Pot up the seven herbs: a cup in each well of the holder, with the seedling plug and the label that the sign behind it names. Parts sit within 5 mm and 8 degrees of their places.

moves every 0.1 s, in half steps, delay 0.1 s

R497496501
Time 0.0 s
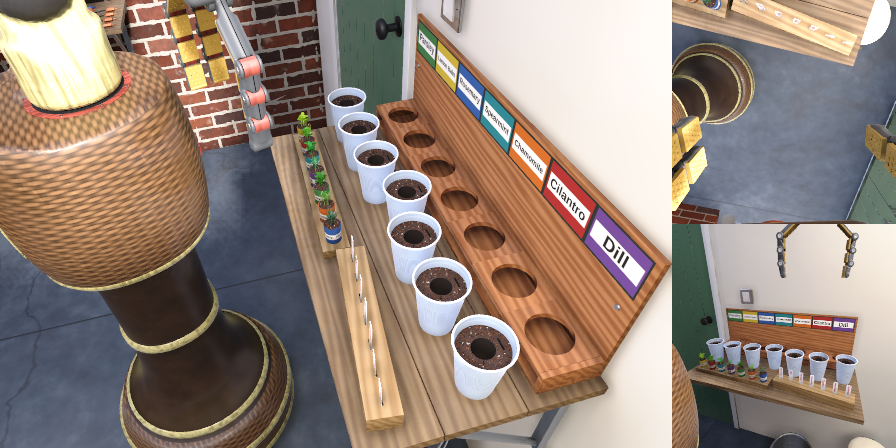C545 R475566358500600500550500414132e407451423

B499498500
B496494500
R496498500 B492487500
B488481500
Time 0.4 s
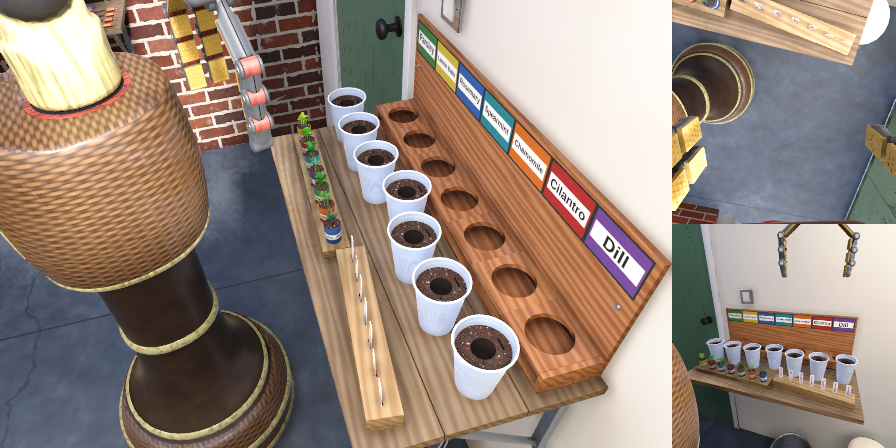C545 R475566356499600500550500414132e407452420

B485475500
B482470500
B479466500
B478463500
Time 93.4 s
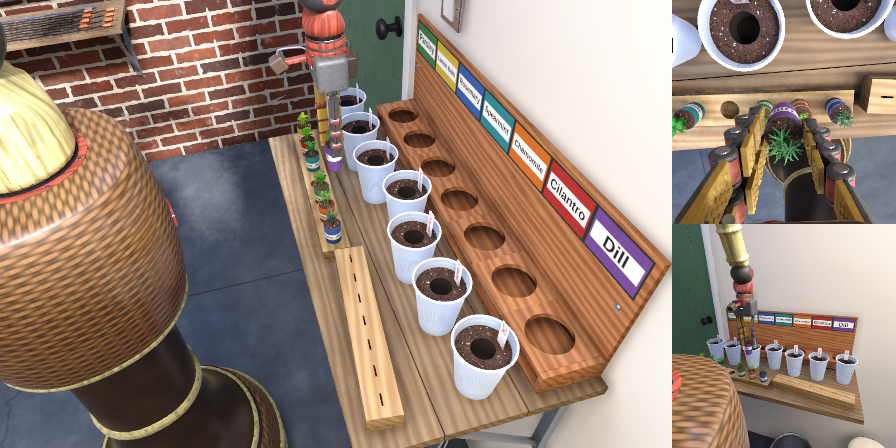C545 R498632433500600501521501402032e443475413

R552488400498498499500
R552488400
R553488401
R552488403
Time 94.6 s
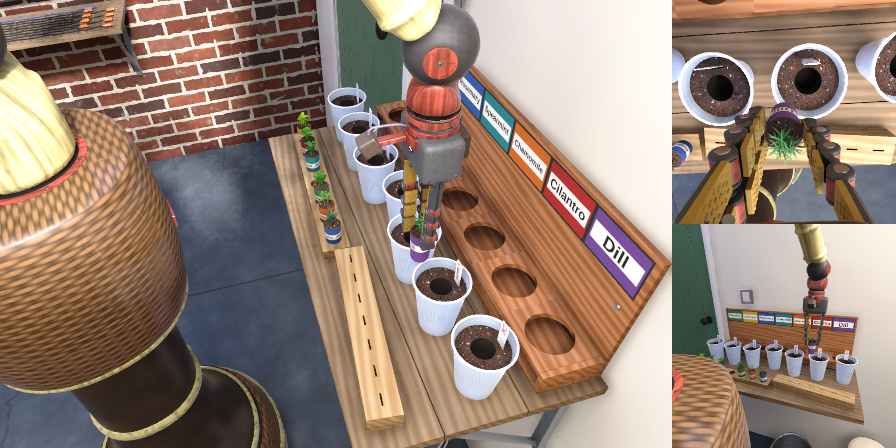C545 R531629371499600501523501403032e459484381

R549496405
R550498406
R547502411
R543510418
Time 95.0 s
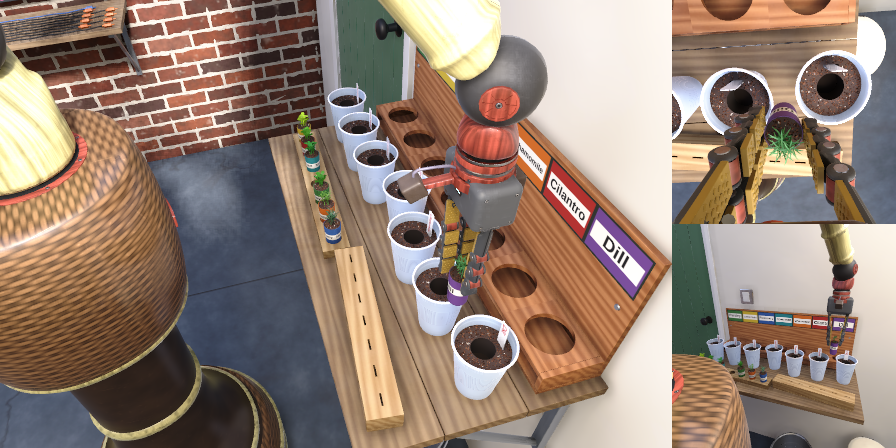C545 R542629351499600501523501403032e465492371

R529518440
R515520465
R503512488
hold
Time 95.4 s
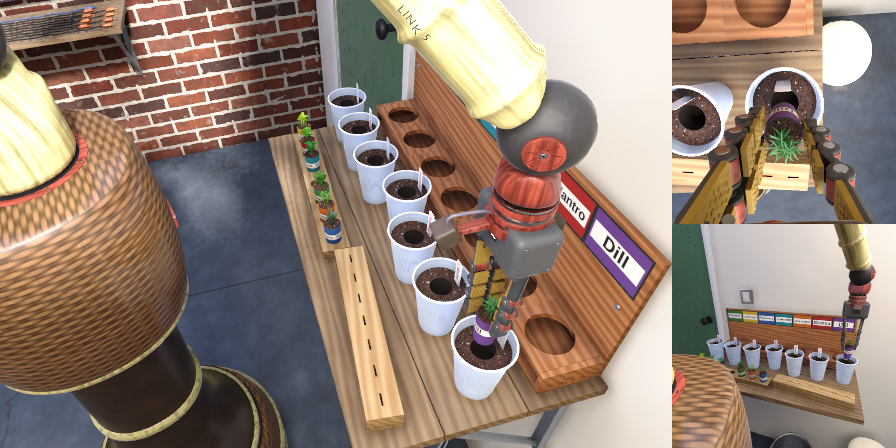C545 R547634342499600501523501403032e469498366

R496496502
R497496501498498499500
hold
hold
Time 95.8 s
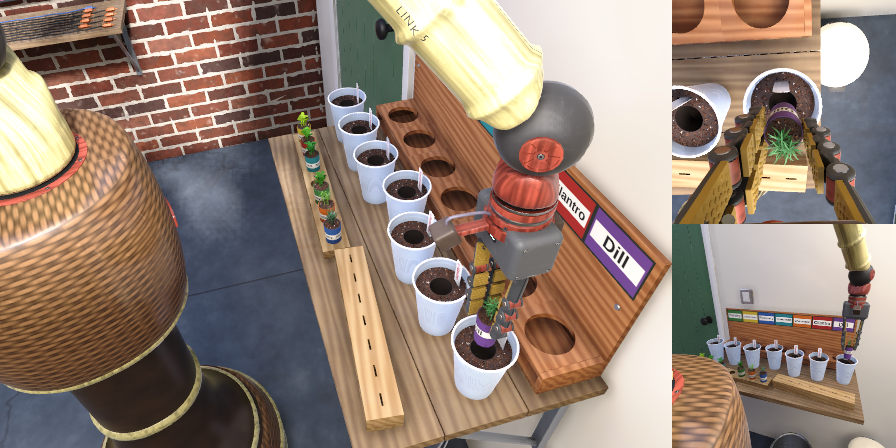C545 R547633342500600500524500403032e469498366

hold
hold
R495496504
R494496506
hold
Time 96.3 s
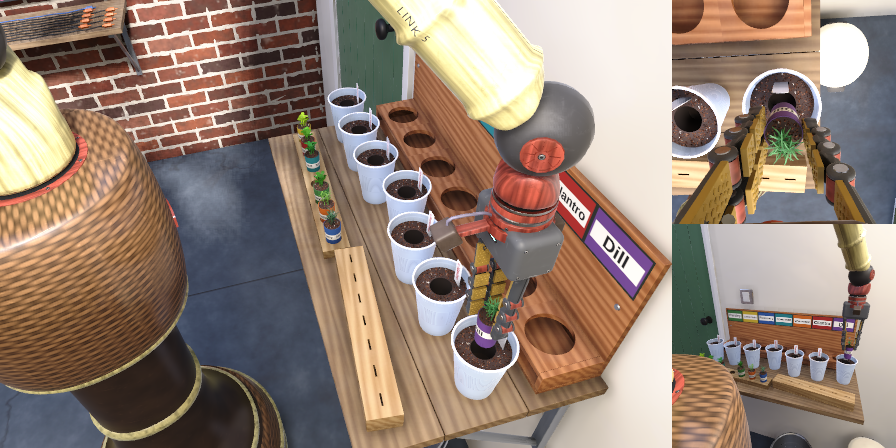C545 R547634342500600500524500403032e469498366

R496494502
hold
hold
R499512502
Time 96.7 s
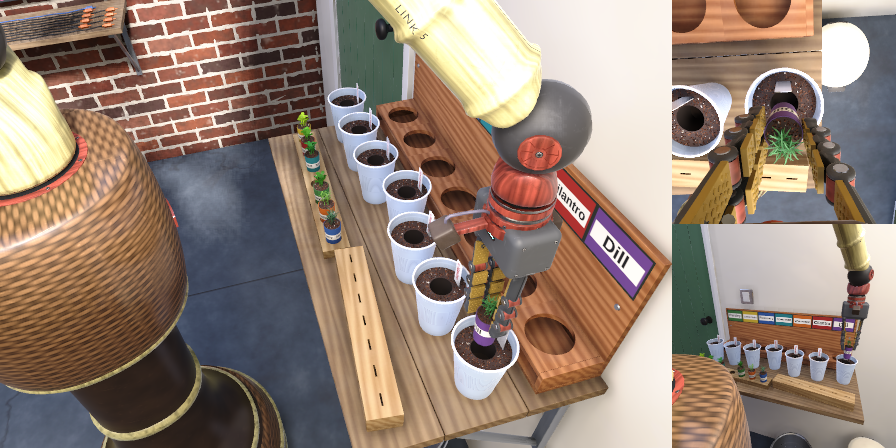C545 R547633342500600500524500403032e469498366

R501528503
R499544502
R499546502
R497544501
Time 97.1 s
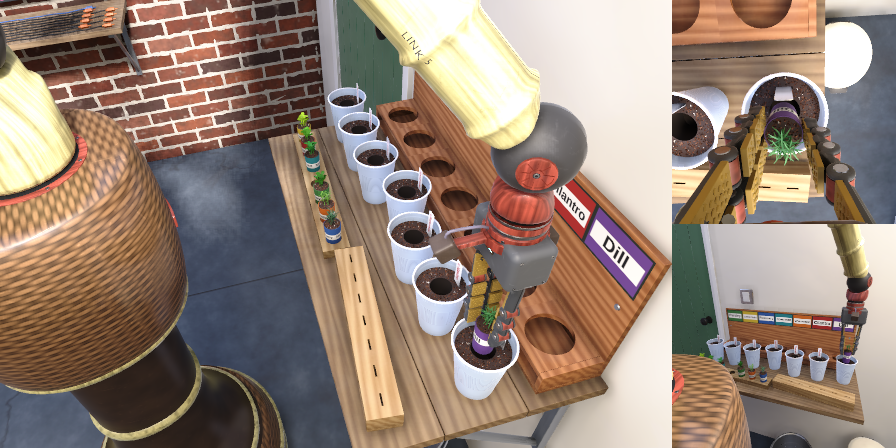C545 R547642343500600500524500403032e472503366

R497538501
R496528500
R494520501500500500507
R497508501
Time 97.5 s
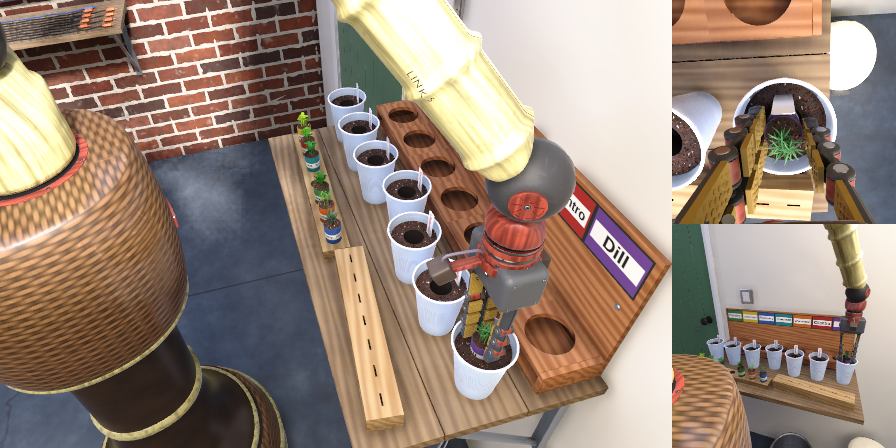C545 R547649342499600500524500403032e474508365

hold
hold
hold
hold
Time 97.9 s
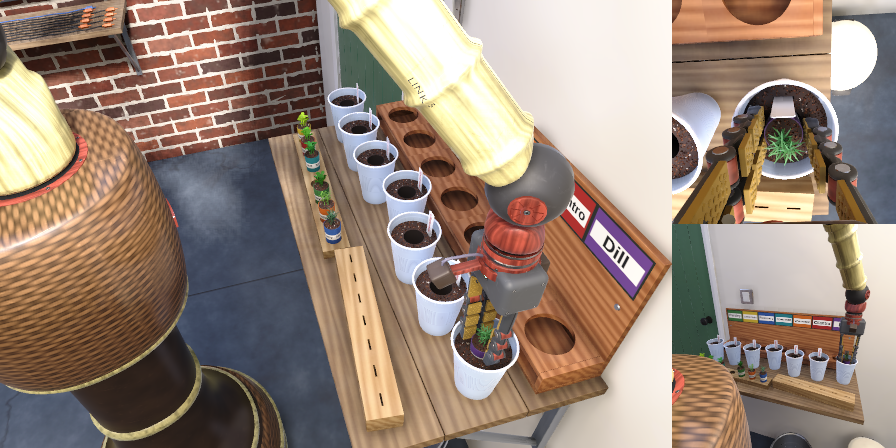C545 R547650342499600500524500403039e474509365

hold
hold
R497480501502498497500
R497464501503494492500
R497464501504488486500
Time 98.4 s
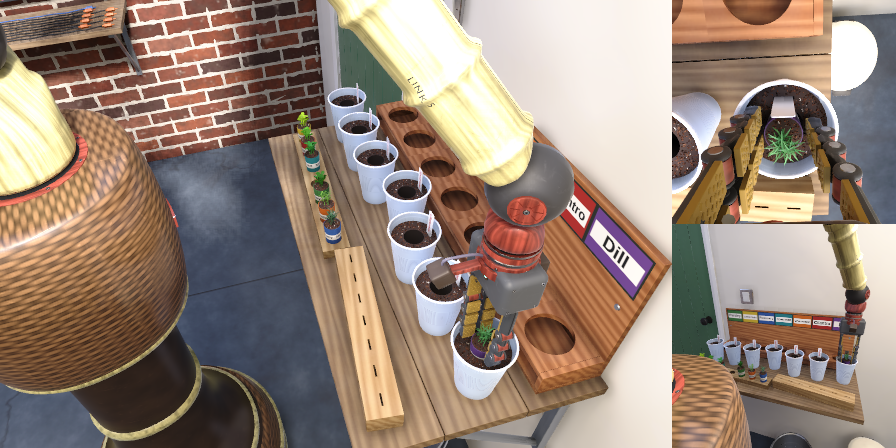C545 R547648342501600501525501403039e472506365

R494480501506482483540
R496488500507478481540
R500488500508478479540
R497488501510478480540
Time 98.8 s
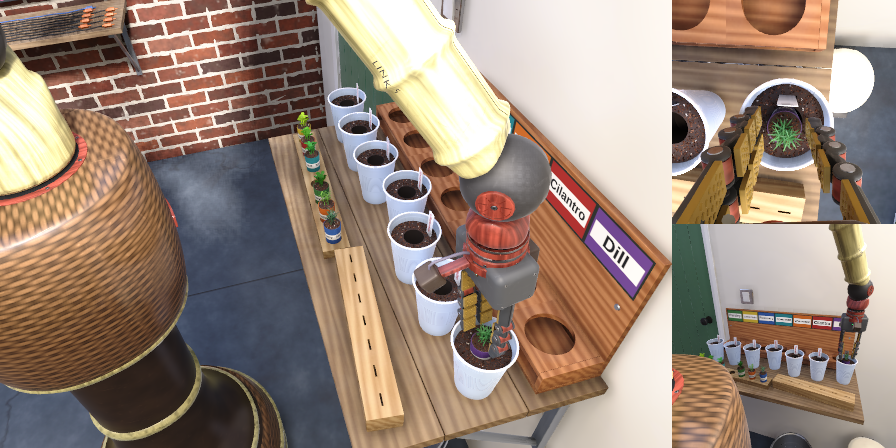C545 R547644343513599506538501407040e467501362

R498488499507480481540
R497490501505488489540
R496494502502496497540
hold
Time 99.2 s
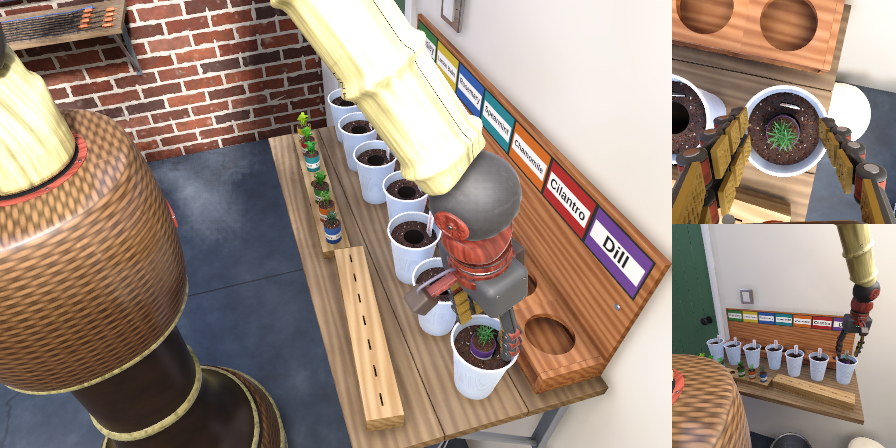C545 R547643343522597513548500412072e465500360

hold
hold
hold
hold
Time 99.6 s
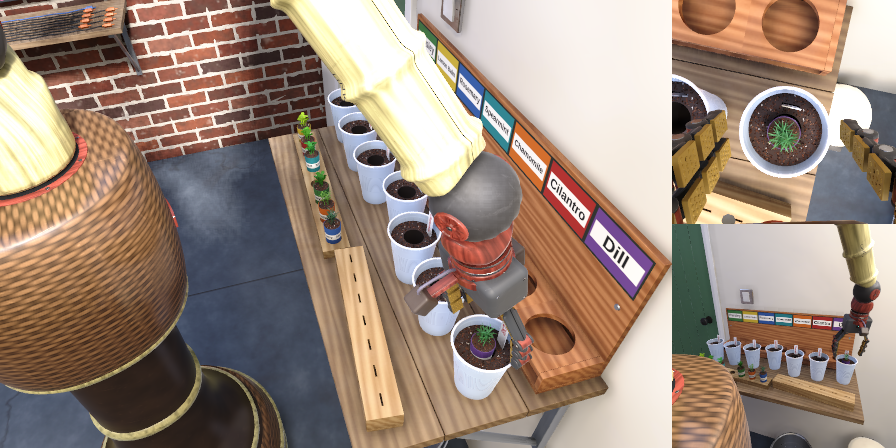C545 R547643343522597513548500412098e465500360

hold
hold
R497516501
R497536501
R496544502
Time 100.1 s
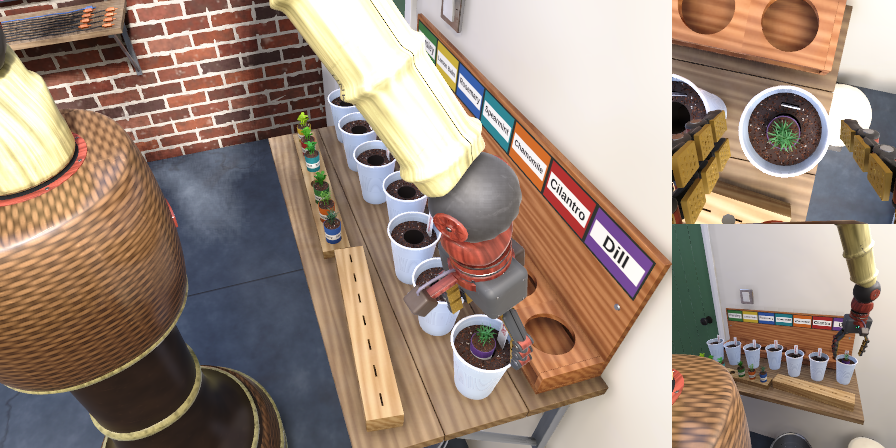C545 R547646343522597513548501412098e466503360

R498532499
R497516501
hold
hold
